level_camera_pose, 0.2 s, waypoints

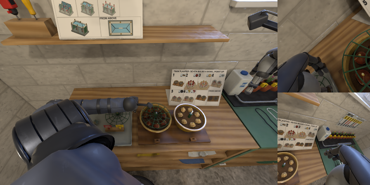R 364 236 269, 0 100 0, 68 0 73, 96, tips 15 -12 123, 21 106 124, 4 106 125, -13 107 122, -28 104 102. L -23 630 435, 1 100 3, -7 3 -100, 29, tips 15 -25 125, 24 -69 125, 6 -69 126, -10 -40 66, -22 -39 59. Base. Head 43 47. Camera 775, 0 74 68, 100 0 0
R591559317500600500568500573096t500500500i500500500m500500500r500500500l500500500 L494658359501600503493503400029t500500500i500500500m500500500r500500500l500500500 B500500500 E500500

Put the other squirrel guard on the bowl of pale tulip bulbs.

L470671365500600501530501405030i500500501m500499500r500500499l500500499 E499500
